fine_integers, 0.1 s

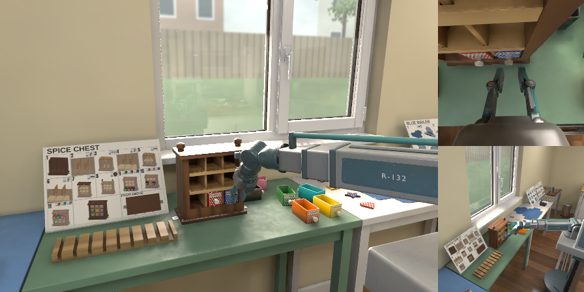R 690 261 895, 57 1 -82, 2 -100 0, 29. Base. Camera -250 652 1318, 92 -31 -23, -32 -95 0
69008,26117,89479,-29910,-300,-9422,2850,0,0,0

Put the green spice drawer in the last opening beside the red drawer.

67081,22271,91179,-29900,-308,-9417,4650,-2,0,1
